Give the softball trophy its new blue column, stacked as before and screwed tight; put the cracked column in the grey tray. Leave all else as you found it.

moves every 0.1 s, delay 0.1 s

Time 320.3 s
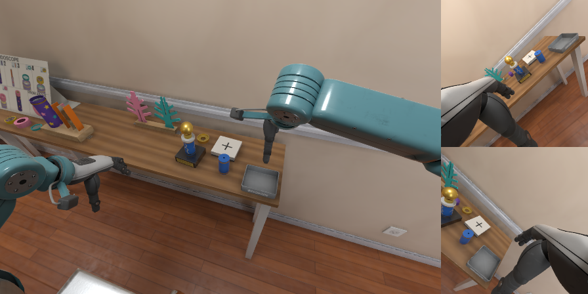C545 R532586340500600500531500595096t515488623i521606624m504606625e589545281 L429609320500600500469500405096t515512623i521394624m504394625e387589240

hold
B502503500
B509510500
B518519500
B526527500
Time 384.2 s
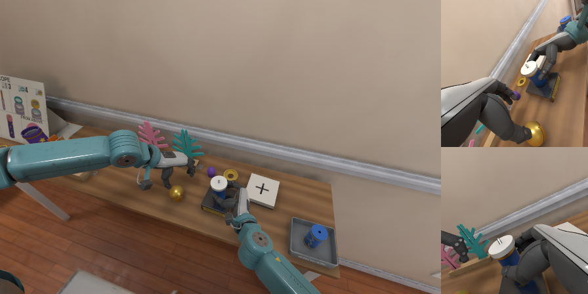C545 R500639337426537557561500579035t516523624i522573625m504572625e563612234 L466630342500600500423500436064t515493624i521413626m504414626e386563292

L493512501
hold
hold
L500500500
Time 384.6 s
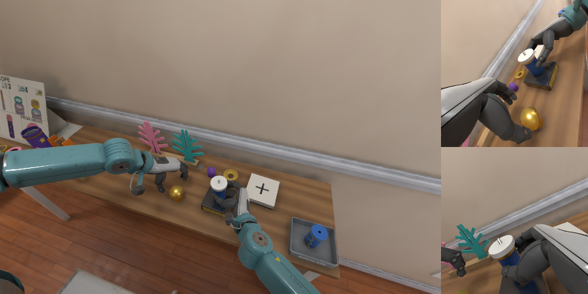C545 R500639337426537557561500579035t516523624i522573625m504572625e563612234 L461635342500600500423500436064t515493624i521413626m504414626e385563290

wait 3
L500512500t501498500i500501500m500501500
L501523499t501491500i500506500m500503499
L500528499t500495500i500504500m500505500
L500526499t500492500i500508500m500510500
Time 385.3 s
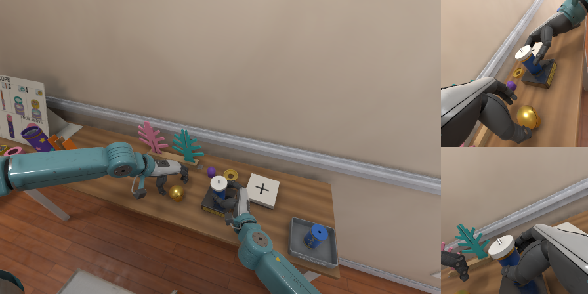C545 R500639337426537557561500579035t516523624i522573625m504572625e563612234 L461640342500600500423500436060t515490625i521415626m504415625e386565291

L500517499t500497500i500506500m500510500
Lt500497500m500505500
Lt500497500i500505500m500503500
Lt500493499i500505499m500503499
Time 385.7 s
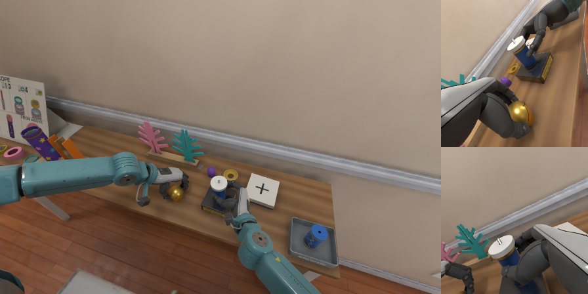C545 R500639337426537557561500579035t516523624i522573625m504572625e563612234 L461647341500600500423500436046t515485625i521423626m504425625e388569291

Lt501478495i500514497m500508498
Lt503465489i499522494m500512496
Lt503463488i499524493m501513496
Lt503463488i499526493m501516496
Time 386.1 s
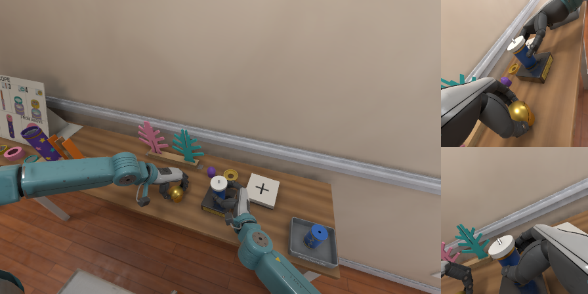C545 R500639337426537557561500579035t516523624i522573625m504572625e563612234 L461647341500600500423500436040t516481624i521425625m504426625e388569290

hold
hold
L500501500t502464488i499524493m501514495
Lt502467490i499522494m501513496
Lt502470491i499520495m501512496
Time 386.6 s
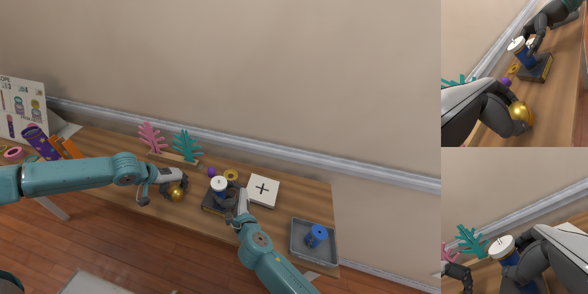C545 R500639337426537557561500579035t516523624i522573625m504572625e563612234 L461647341500600500423500436040t516481624i521426625m504427625e388569291

L501494500t501473493i500518496m501510497e499494502
L503482500t501474493i500517496
L509470501501508500500
L520463499500520500500t501475494i499516496
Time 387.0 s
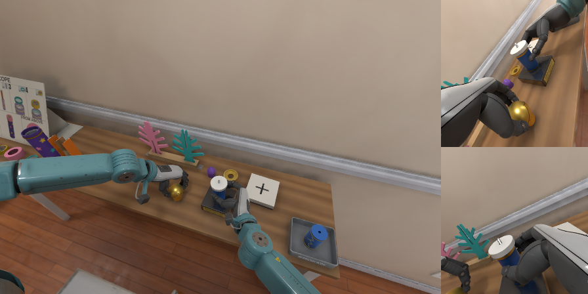C545 R500639337426537557561500579035t516523624i522573625m504572625e563612234 L462643341500600500422500437040t516482624i522426625m504427625e387567291

L527460498500529500500t501474494i499517496
L531460497500532500500t501473493i499518496
L533460497500533500500
L534460497499533500500
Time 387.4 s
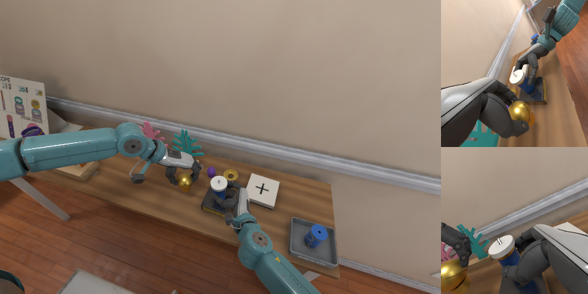C545 R500639337426537557561500579035t516523624i522573625m504572625e563612234 L473626340500600500404500474040t516482624i522426625m504427625e390562297

L534465497499533500500t501470492i498519495m500512496
L534472497500532500500
L533480497500532500500
L531488498500532500500
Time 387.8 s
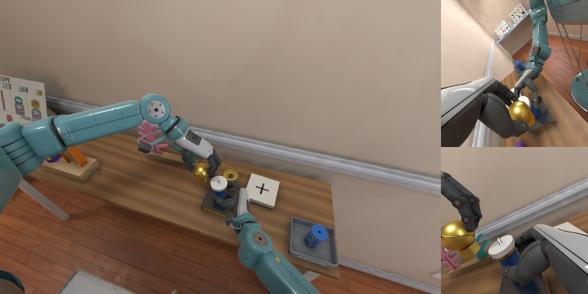C545 R500639337426537557561500579035t516523624i522573625m504572625e563612234 L488612339500600500402500521040t515482624i521426625m503427625e403562308

L527494498500528500500
L521497498500522500500
L514499498500514500500
L506500500500506500500
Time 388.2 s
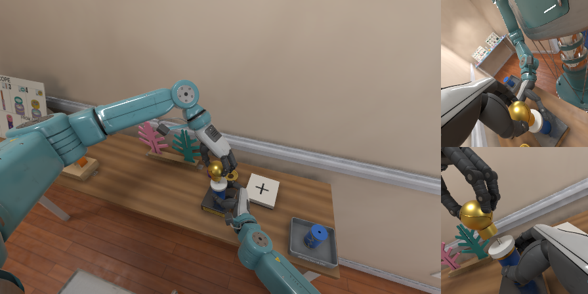C545 R500639337426537557561500579035t516523624i522573625m504572625e563612234 L498610338500600500417500556040t515482624i521426625m503427625e419563316

hold
hold
hold
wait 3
L501502500
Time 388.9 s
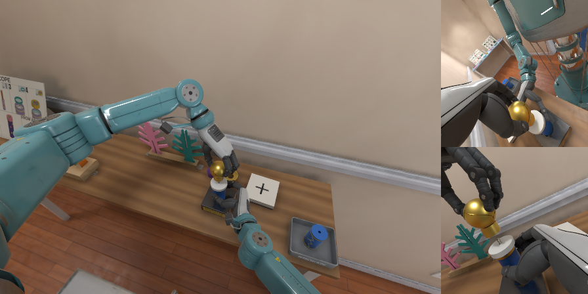C545 R500639337426537557561500579035t516523624i522573625m504572625e563612234 L499610338500600500419500558040t515482624i521426625m503427625e422563317

L501505499
L500507499
L500507500
L500506501
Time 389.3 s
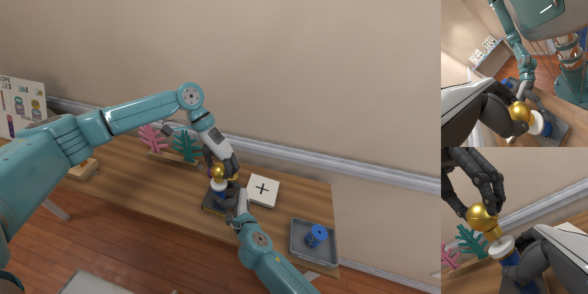C545 R500639337426537557561500579035t516523624i522573625m504572625e563612234 L499612338500600500419500558040t515482624i521426625m503427625e422564317

L500505500
L500504500
L500503500
hold
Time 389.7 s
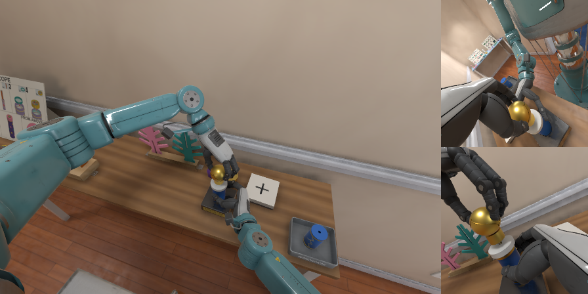C545 R500639337426537557561500579035t516523624i522573625m504572625e563612234 L499614338500600500419500558040t515482624i521426625m503427625e422565317

hold
hold
L500503500
L500506501500502500500
L500505501500509500500e507498503
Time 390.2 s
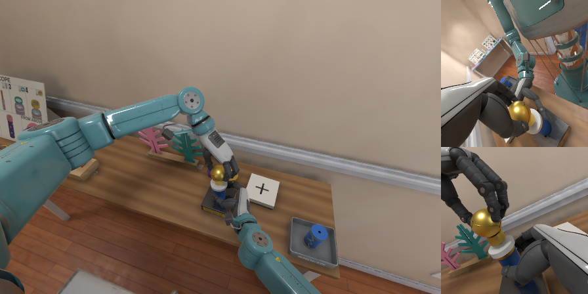C545 R500639337426537557561500579035t516523624i522573625m504572625e563612234 L499615338500600500419500558040t515482624i521426625m503427625e423565316

L500502500500518500500
L500501500500529500500
L499501500501538500500
L499501500501542501500
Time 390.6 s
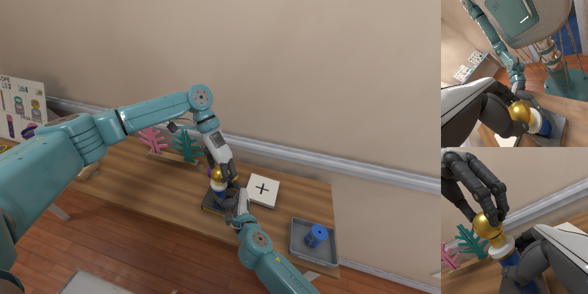C545 R500639337426537557561500579035t516523624i522573625m504572625e563612234 L499615338501600500441501581040t515482624i521426625m503427625e429565319

L500501500501543501500
L500501500500543501500e540489504
L500501500500543500500e536482504
L500501500501543500500t500469491e532476504
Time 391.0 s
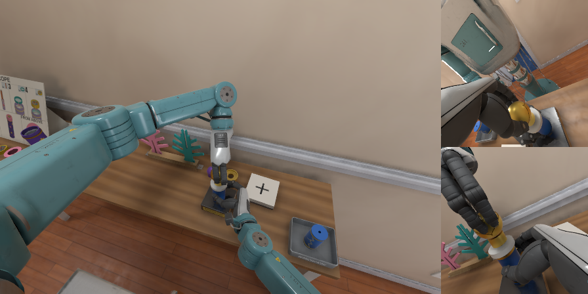C545 R500639337426537557561500579035t516523624i522573625m504572625e563612234 L499615338500600499500501600040t515482624i521427625m503428625e446561321

L500501500501542500500t500477495i500514497m501508498e528477502
L500501500501534500500t500492499i500505499m501503499
L500501500501523500500t500501500i500499500m500499500
L500501501502502500500t500501500m500499500
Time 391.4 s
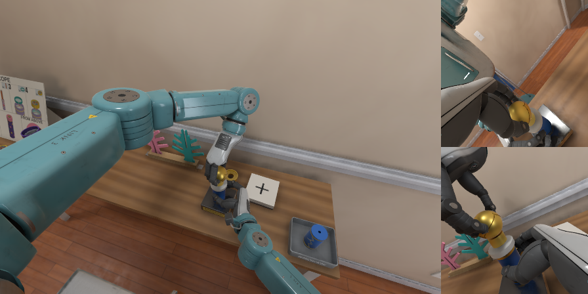C545 R500639337426537557561500579035t516523624i522573625m504572625e563612234 L499615338500600500554500584043t516484625i521426625m504427625e458553322

L500501501503480499500t500501500i500498500m500498500
L500501500505460498500t500501500i500498500m500498500e470501504
L500500500507447498500t500505500i499495500m500494500
L501499499507441500500t500506500i500492500m500491500
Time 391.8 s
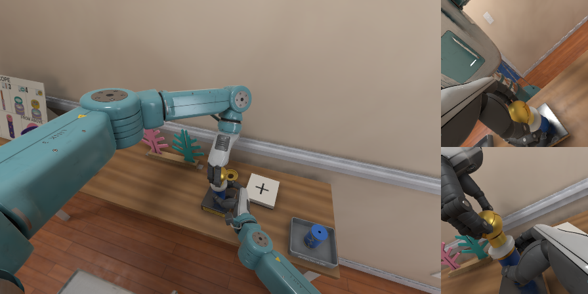C545 R500639337426537557561500579035t515523624i522573625m504572625e563612234 L499616338500600506518494598047t515486625i521423625m503424625e452554322

R500503500 L501500499507440501500t500504500i500493500e451500499
L502500499507440502500t500501500i500498500m501497500
L502499500506440503500t500499500i500501500m501500500
L503500500504441504500e470491495
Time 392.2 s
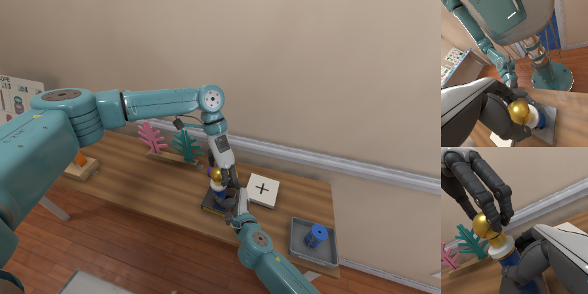C545 R500639337426537557561500579035t515523624i522573625m504572625e563612234 L499615338489598513437483576058t515490625i521416625m504416625e432553322

L503500501503443505500m500501500
L503500502502444506500
L502500502501444507500
L501500503499442507500
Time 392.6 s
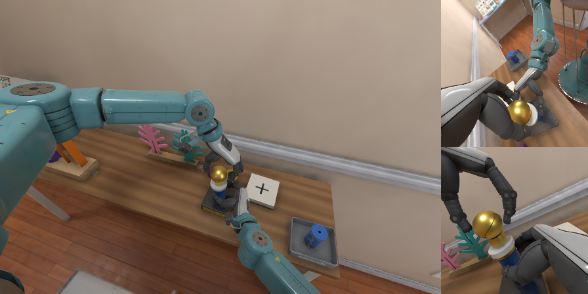C545 R500639337426537557561500579035t516523624i522573625m504572625e563612234 L499615338473596501404473505057t515489625i521417625m504417625e423550321

L501501504497441506500e507492503
L500500505496440506500
R501503500 L499500504495440505500
L498500504494440504500
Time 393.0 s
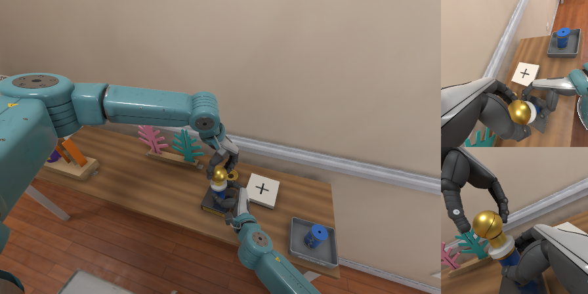C545 R500639337426537557561500579035t516523624i522573625m504572625e563612234 L499615339475593473436463433057t515489625i521417625m504417625e425546322

L497501503493441503500
L496501502493441502500e506502501
L495501501493441500500e502502500
L495501501493440498500e497504499
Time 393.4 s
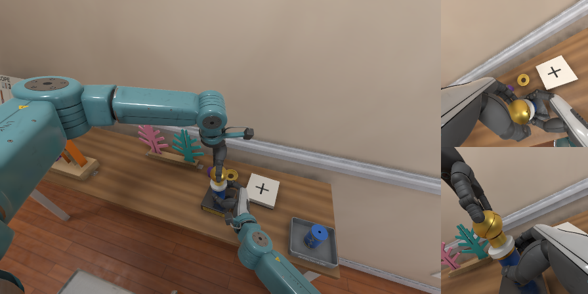C545 R500639337426537557561500579035t515523624i522573625m504572625e563612234 L499615339505589454510454412057t515489625i521417625m504417625e428548322

L494501499493440497500e494506498
L494501498494441496500
L495501497496442495500t500499500i500502500m500502500
L496501496497451495500t500493500i500505500m500505500
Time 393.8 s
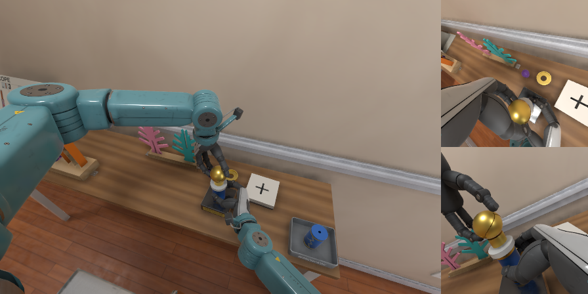C545 R500639337426537557561500579035t516523624i522573625m504572625e563612234 L498615339546583469569444454057t515489625i521418625m504417625e426550321

L497501497498462496500t500495500m500505500
L499501498499478497500t500496500i500505500m500505500
L500500500500492499500t500496500i500505500m500505500
Li500505500m500504500
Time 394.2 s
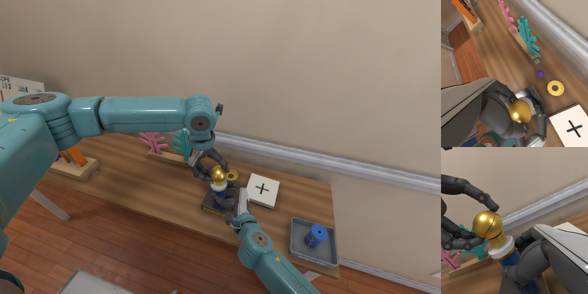C545 R500639337426537557561500579035t516523624i522573625m504572625e563612234 L498615338560580492579440490045t515484625i521423625m504424625e421554320

L501500501500500500500i500502500m500501500
Lt501482496i500511498m500506498
Lt503468491i500520495m500510497
L500500500t504465489i499524494m500512496
Lt504467490m501514496
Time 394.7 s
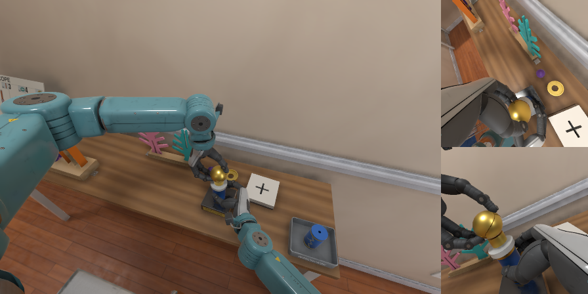C545 R500639337426537557561500579035t516523624i522573625m504572625e563612234 L498615338560580492579440490040t514480624i521425625m504425625e422554320

Lt504471492i499522495m501512497
L500500501500505500500t503476494i499518496m501510498
L501500502500516500500t503480495i499514497m501508498e501495501
L502500504500530500500t501485497i499511498m500506499
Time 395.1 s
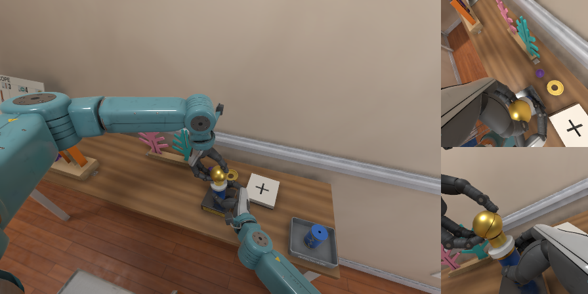C545 R500639337426537557561500579035t516523624i522573625m504572625e563612234 L498616339559580489579440486041t515481624i521425625m504426625e422554320

L504500506500545500500t501489498i500509499m500505499
L505500506500556500500t500490499i500508499m500504499
L506500505500560500500i500509499m501505499e514495505
L507500503500561499500t501487498i500510498e516494505
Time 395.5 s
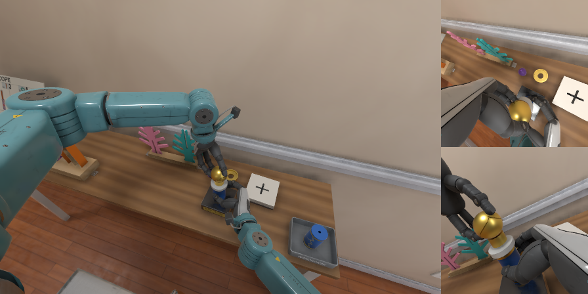C545 R500639337426537557561500579035t516523624i522573625m504572625e563612234 L499616339533580450545440434042t515482625i521425626m503425626e426551321

L508500502500561499500t501486497i499511498m501506498e520496505
L508500500500561500500e521498504
L508500498500561500500t501485497e522499503
L507500496500561500500t501482496i500513497m501507498e520499502
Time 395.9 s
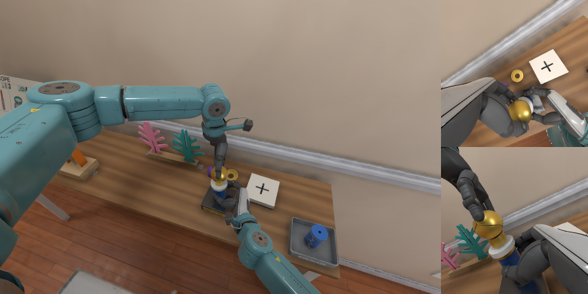C545 R500639337426537557561500579035t516523624i522573625m504572625e563612234 L499615340489580441486440421041t515482624i521425625m504426625e432550323

L506500495500561500500t501480496i500514497m501508498e518498502
L505500493500561500500e516498502
L504500492499561500500e513499501
L502500492499561500500t502481496e508499500
